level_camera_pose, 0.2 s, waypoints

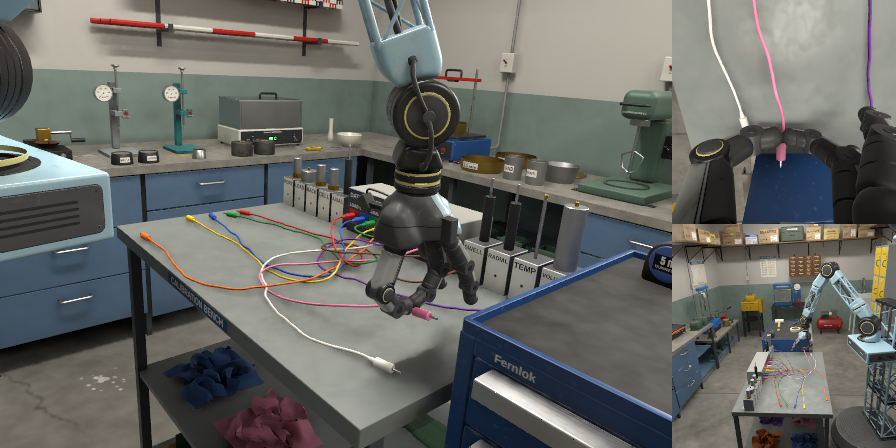R 124 325 670, 6 100 5, 76 -8 64, 0, tips 0 -14 158, 30 103 172, 0 7 160, -30 101 173. Base. Camera 1242, 2 29 96, 100 -6 0
R531581417506600505576492564000t500500500i500500500m500500500r500500500 B500500500

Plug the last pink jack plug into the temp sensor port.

R537580422504600509556491582000t500503499i500503498m500495497r500506497
